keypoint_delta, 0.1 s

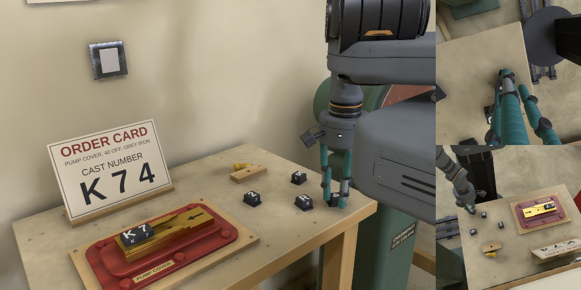R 249 433 700, 0 100 0, 89 0 -45, 33. Base. Camera 1318, -2 38 92, 100 6 0

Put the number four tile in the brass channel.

R499487501508500495492500503
